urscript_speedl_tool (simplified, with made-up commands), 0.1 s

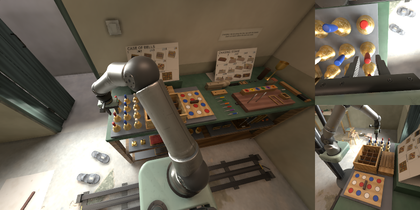R -301 596 417, 0 100 0, -98 0 -19, 40. Camera 703, 0 77 63, 100 0 0

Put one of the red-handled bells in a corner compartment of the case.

speedl(in_tool([0.000, -0.002, 0.028, 0.00, 0.00, 0.00]), a=5)
rq_move(163)
